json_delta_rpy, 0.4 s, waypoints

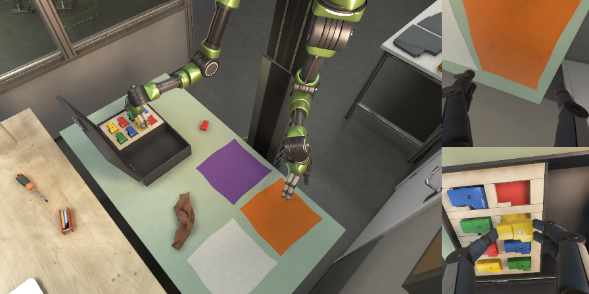R 563 -320 962, 0 0 -100, -1 100 0, 52, tips 0 -35 145, 12 34 146, -12 35 146. L 281 427 980, 33 34 -88, -94 6 -33, 126, tips 0 75 145, 12 -74 147, -12 -74 147. Base. Camera 898 581 2084, -39 -39 -83, -74 67 3

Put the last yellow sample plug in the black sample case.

{"right": {"position": {"x": -1.1, "y": 1.5, "z": -21.3}, "rotation": {"roll": -0.1, "pitch": 0.6, "yaw": 0.1}, "grip": 0.29, "thumb": {"thumb_x": 0.0, "thumb_y": 10.8, "thumb_z": -2.3}, "index": {"index_x": 0.0, "index_y": -9.0, "index_z": -1.7}, "middle": {"middle_x": 0.0, "middle_y": -9.0, "middle_z": -1.7}}, "left": {"position": {"x": 0.2, "y": 0.1, "z": -0.1}}, "base": {"forward": -0.1, "left": 0.2, "turn_left": 0.0}}
